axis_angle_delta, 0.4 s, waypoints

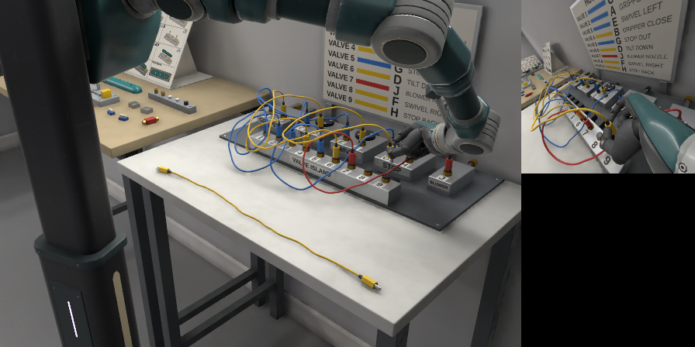R 393 -427 104, -10 79 -61, 99 12 -1, 2, tips 18 35 106, 18 58 107, 7 46 62, -10 43 56, -22 42 51. Base. Camera -656 -643 600, 79 39 -46, 43 -90 -2

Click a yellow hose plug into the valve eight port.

position: 0.7 -1.2 -0.1; gripper: 0.0; thumb: 0.1 0.8 -0.4; index: 0.1 -0.8 -0.4; middle: 0.0 0.0 0.0; ring: 0.0 0.0 0.0; little: 0.0 0.0 0.0
base: 0.0 0.0 0.0
